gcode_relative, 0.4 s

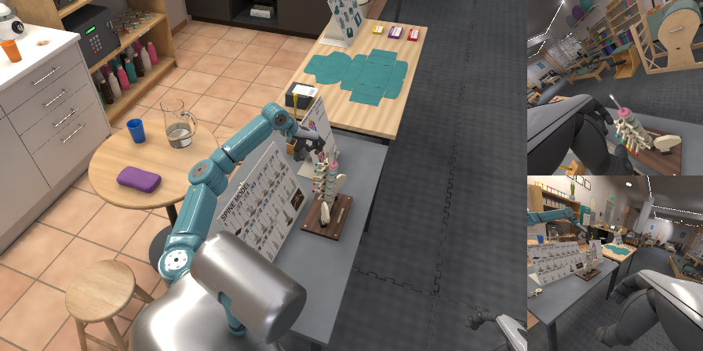R 491 -310 1119, -21 43 -88, 81 58 9, 53, tips 15 12 125, 24 81 125, 6 81 125. L 669 386 1050, -2 -17 -98, -99 15 0, 26, tips 16 -18 107, 16 -75 108, 6 -44 74. Base. Camera -53 -325 1988, 42 57 -71, 78 -62 -4

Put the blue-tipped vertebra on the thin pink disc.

T1 G91 G1 X0.0 Y0.0 Z0.0 A0.0 B0.0 C0.0 S53.3
T2 G91 G1 X0.0 Y0.0 Z0.0 A0.1 B0.2 C-0.1 S31.0
T2 M100 (thumb) 1.5 5.3 7.4
T2 M100 (index) 0.1 -9.3 9.5
T2 M100 (middle) -0.5 -0.5 13.1
